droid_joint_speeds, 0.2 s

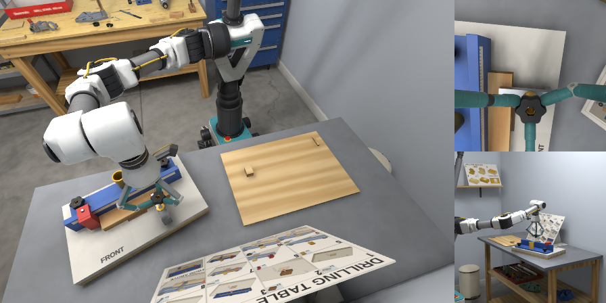R joints 119 60 -87 65 -91 106 -160, 658 -457 95, 3 0 -100, 97 -25 2, 29, tips 0 -20 167, 19 10 167, -19 11 167. Torso joints 163. Base. Camera 963 -364 654, -57 20 -79, 36 93 -2

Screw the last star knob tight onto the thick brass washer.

[-0.01, 0.00, 0.00, -0.02, 0.00, -0.01, -0.03, 0.92, 0.000, 0.000, 0.000, 0.000, 0.000, 0.000, 0.000, 0.000, 0.000, 0.000, 0.000, 0.000, 0.00]
